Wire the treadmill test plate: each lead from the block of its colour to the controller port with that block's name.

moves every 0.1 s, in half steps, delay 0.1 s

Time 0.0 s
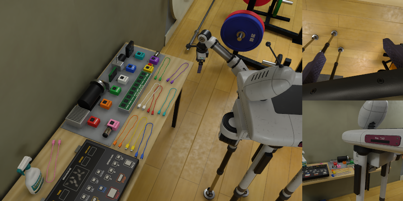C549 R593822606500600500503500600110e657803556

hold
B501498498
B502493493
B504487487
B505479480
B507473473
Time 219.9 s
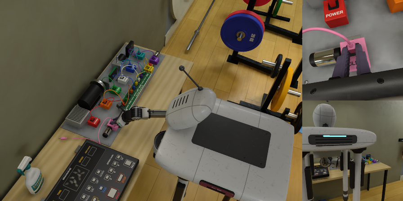C549 R459880533435571527538500592013e588842516

hold
hold
R500500500
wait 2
R514478492e513480494
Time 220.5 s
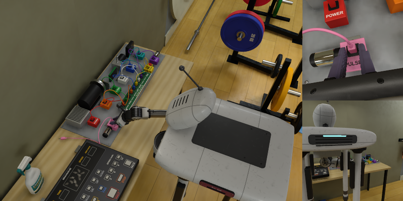C549 R459879533435571527538500592023e588842516

R524456481e524462491
R504448472499492496500e502452508
R470460467498480492500e467452530
R448478471497462482500e438440547
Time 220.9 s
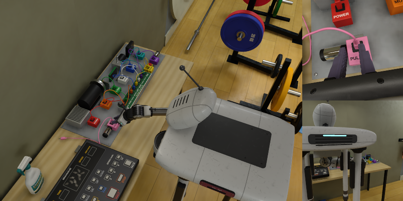C549 R461871528435572525535500594023e590836515

R446490478495446476500e424442546
R449494483497436474500
R454496486499434473500
R458500485503432472500
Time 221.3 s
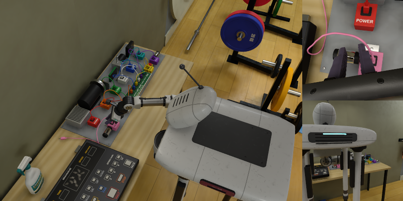C549 R450869524443582500498499600023e576825524

R461500486507432473500
R463500488511432474500
R464502489514432475500
R466502491516432477500e395472511
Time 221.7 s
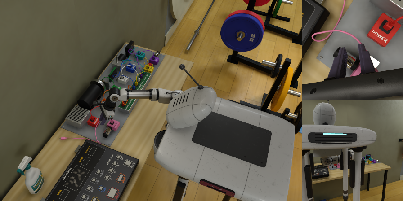C549 R442869522465592482453499588023e556821531

R466502491519432478500e397468504
R468500490523432479500e399466497
R468498490524432483500e409468493
R469502492527432486500e420474489
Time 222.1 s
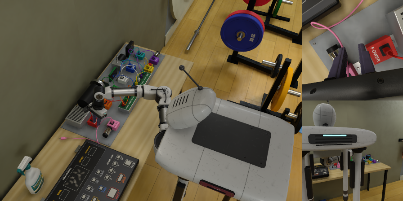C549 R435869520489598483418500557023e535815533

R469502492528432490500e430474487
R469502492529432494500e440478486
R468502490528432496500e453480486
R471502492529430500500e461482488
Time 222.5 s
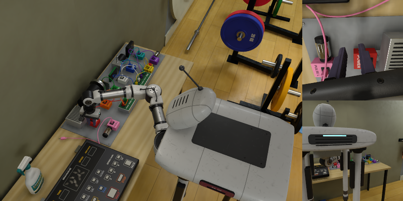C549 R429869518500600500401500513023e520810530

R468502490530430502500e474484491
R468502490529430506500e486488494
R468504490528432511500e497490497
R469504492527432515500e509496502
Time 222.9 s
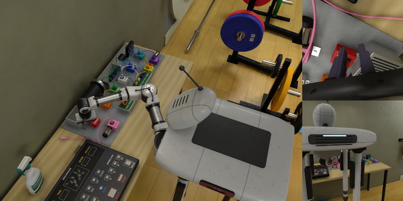C549 R423870516493598519407500464023e514807528

R468502490524430518500e518500505
R466504491522430519500
R464506489519430522500
R464508489515432525500
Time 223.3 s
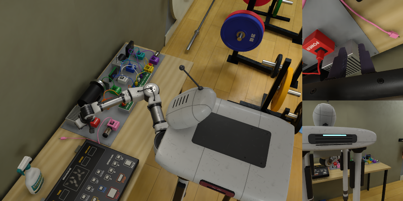C549 R416871515471592527434501425023e517807529

R462506490514432527500e543532513
R459508489510432528500e545536512
R456512485508432529500
R454516486504434528500
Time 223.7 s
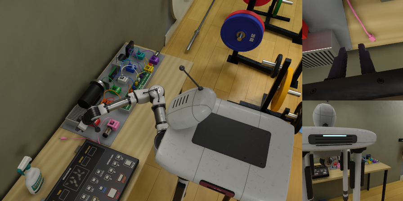C549 R408872512445582514476500403023e525813532

R451520487501440527500
R448526486500454521500
R450528485497470513500
R466520491
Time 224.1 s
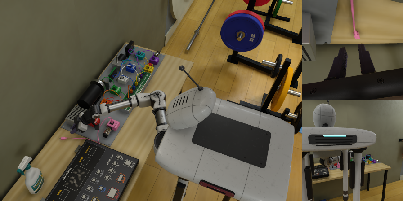C549 R398877510431572491513501401023e527824533

R487508497501496502500
hold
hold
hold
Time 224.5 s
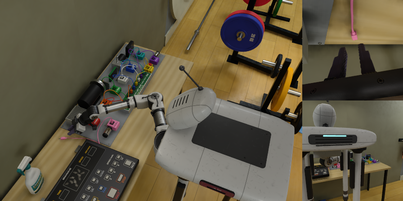C549 R395878509430571489517501401023e524828532

R477512492
R456524485500502500500
R448538484
R457542489500504500500e455516488
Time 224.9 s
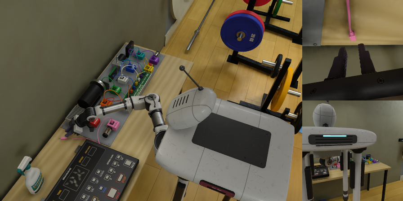C549 R389882507430571489516501401023e520829531

R473540493
R486534496
R496520499
R500508500
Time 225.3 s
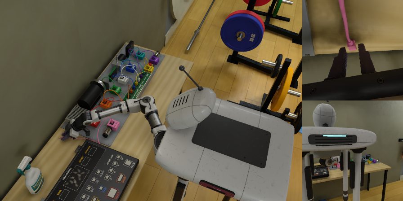C549 R384889506430571490515500401023e513833529

hold
R500500500500500500477
hold
hold
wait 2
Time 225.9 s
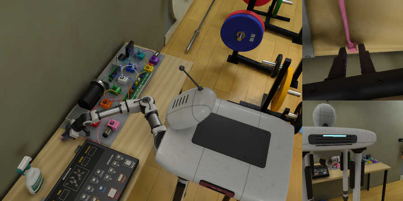C549 R384889506430571490515501401017e513834529

hold
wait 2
R502472499500502500500
R505442496499504498500
R516416491500514494500
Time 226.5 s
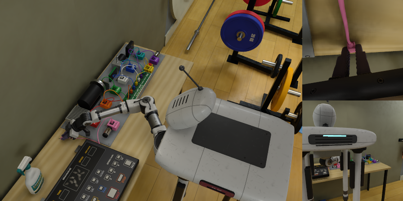C549 R384888506430571490514500401013e513833529

R529410484501524489500
R541408476502536485500e502414499
R550410471499542482500e496406493
R556414472498548480500
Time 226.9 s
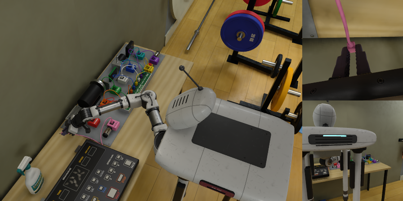C549 R390871503434575501499500400013e514820530

R562420476495552476500
R566430492493558475500
R571442509490560474500
R572458527487562475500e504442484
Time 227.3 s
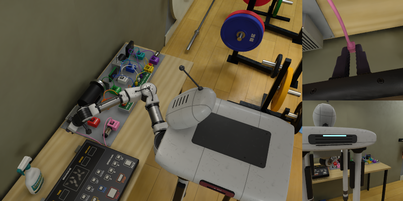C549 R402854498449584519464500407013e512803527

R567470539485564475500e507454488
R562480549481566478500e507476494
R556488553479566479500e504514505
R551494556476566482500e507526510
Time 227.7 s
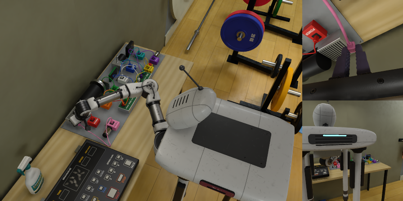C549 R415847505474593527428500431013e514794525

R549498557475566484500
R548498559474564489500
R548498561474564491500e530506510
R547498562474564495500e538496508
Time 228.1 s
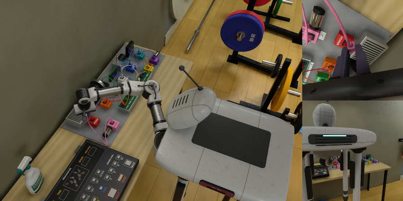C549 R426846516494598517405500470013e516798527

R547498562474564497500e544498508
R547498562473562501500e549510511
R548498561474562503500e556518513
R548498561475562507500e566522513
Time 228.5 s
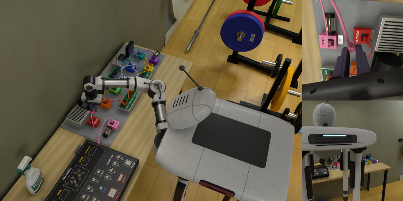C549 R435846528500600500401500514013e525799529

R548498561476560509500e569522510
R551500563477560513500e575524508
R553498562479560514500e578526505
R555500561482560516500e584540503
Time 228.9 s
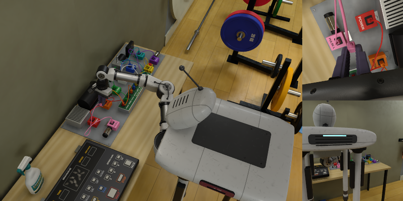C549 R445846541490598484416500554013e539803531

R557500561482558518500e585542499
R557500563485558521500e593534490
R560500564486558523500e595530484
R564500565488558522500e597530477
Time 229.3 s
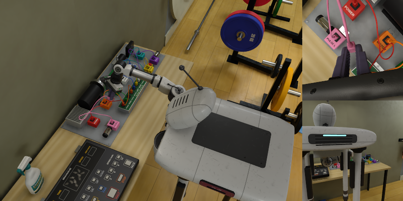C549 R457846553470593481445500583013e556810530

R567500566490558524500e592534474
R569502568494558523500e594530465
R572504569496558524500e587532463
R573514575498556523500e586540457
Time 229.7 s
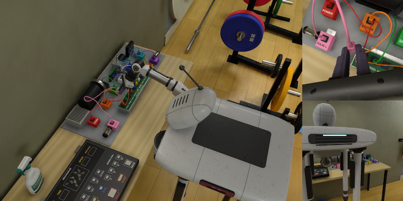C549 R470846566449586491483500599013e575816524

R571524575501554525500e575542458
R558550573504550522500
R537570566505544517500
R510584549504534513500e517554485
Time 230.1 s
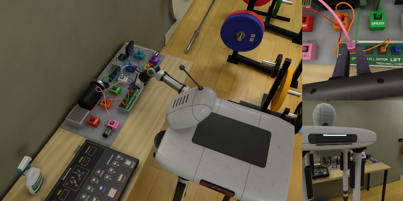C549 R485851581437576514521500598013e590825516

R490588532503524510500e504544493
R480580518504514505500e494538500
R480564510e485530506
R487538506500500500500e489518505
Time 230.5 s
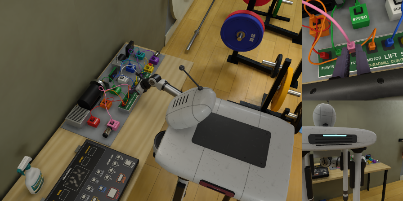C549 R485867588435571527538500592013e591835514

hold
R500500500
hold
hold
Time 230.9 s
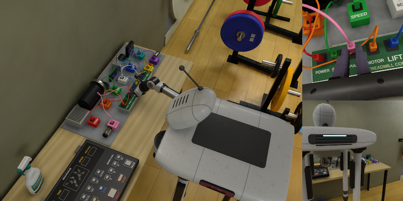C549 R483872589435571527538500592013e590837515

R488504503
R479508508
R481516507
R495520504
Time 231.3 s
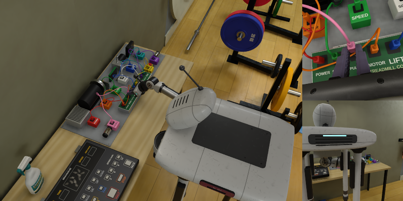C549 R481873590435571527538500592013e588837516

R509514495
R520504490
R528498488
R528500490e524498483
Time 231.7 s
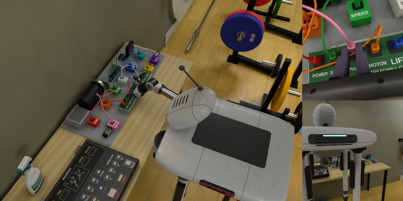C549 R482876589435571527538500592013e589839515

R528500490
R528500490
R528498488
R524500491
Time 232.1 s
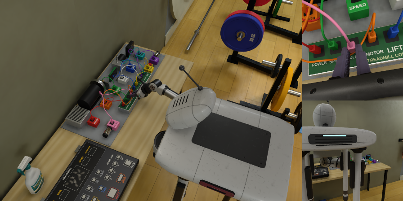C549 R488876587435571527538500592013e594839512

R506500498
R485500506
R474500510
R472500512e478494519
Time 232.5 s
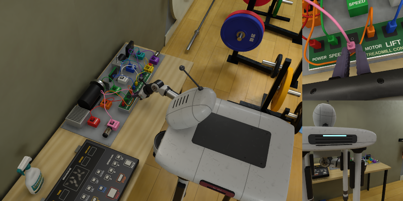C549 R489876587435571527538500592013e595840511

R472500512e478490519
R474500510
R483500507
hold
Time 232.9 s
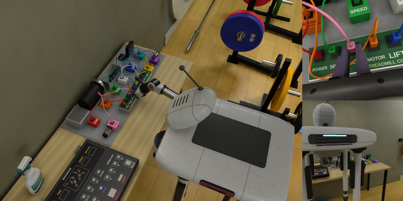C549 R484876589435571527538500592013e590839514

hold
hold
R500504500
R500508500
R500512500
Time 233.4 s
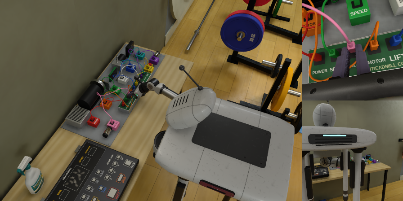C549 R483876589435571527538500592013e590839515

R500512500
hold
R500506500
hold
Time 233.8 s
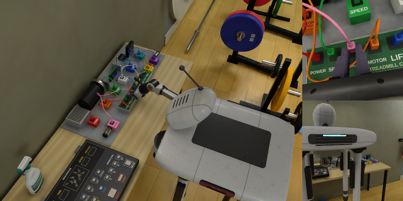C549 R483877589434570527538500592013e590840514

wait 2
R500514500499500498500
R500524500499500496500
R500530500498500494500
R500530500
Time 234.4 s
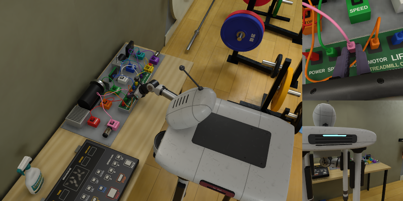C549 R483879589435571527538499592013e589841514

R500528500496500495500
R500520500
R500514500
R500506500497500497500
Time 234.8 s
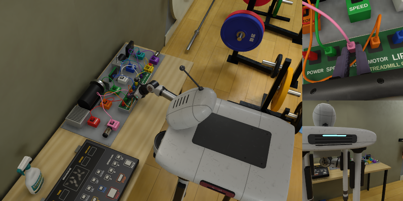C549 R483880589435571527538499592013e589842514

R500502500499500498500
R500498500500502500500
hold
R500498500500500500500
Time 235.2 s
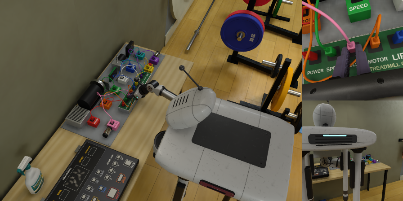C549 R483880589435571527538500592013e589842514

hold
hold
R500498500501500502510
Re504494499
hold
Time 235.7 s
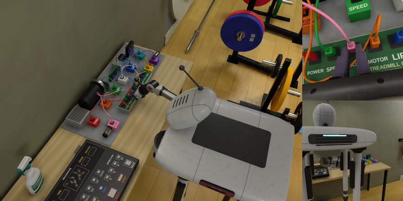C549 R483880589435571527538500592013e589842514

hold
hold
hold
Re498514499
Re494540493
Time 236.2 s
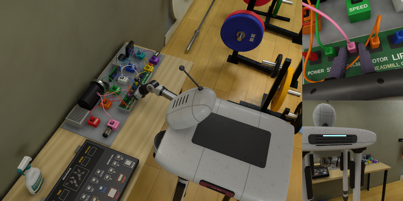C549 R483879589435570527538500592023e590841514

Re485562492
Re480570489
R500500500e476568490
Re472566489
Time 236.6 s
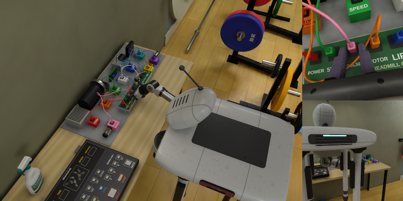C549 R483879589434570527538500592023e587851513

R502496499e472560489
R515482494e491532490
R532462487
R551442481
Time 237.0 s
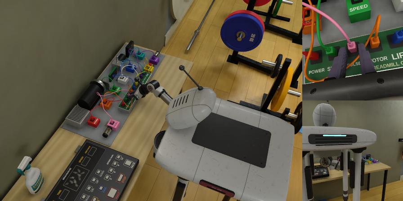C549 R483878589434571527538500592023e583862511

R562430476
R566428475
R565430473e544470479
R557440475
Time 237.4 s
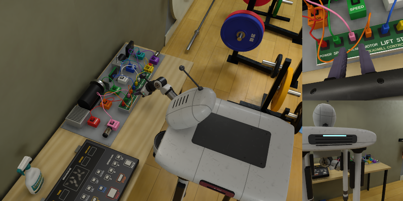C549 R495865584435570528539500592023e591858507

R548450480e526488482
R528472490e506502492
R512490497
R500500500
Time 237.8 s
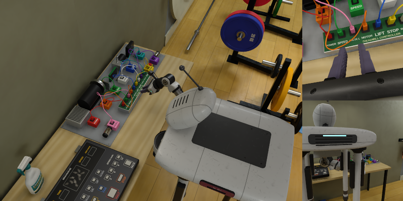C549 R505855580435570528539500592023e596855503

hold
hold
hold
hold
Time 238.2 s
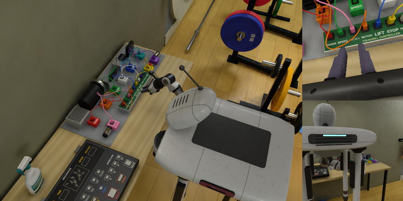C549 R505855580435570527538500592023e596856503

hold
hold
hold
hold
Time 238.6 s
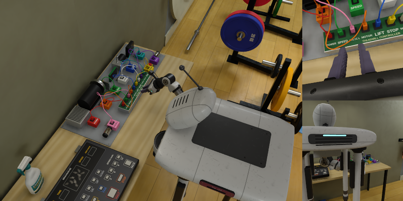C549 R505855580435570527538500592023e596856503

done
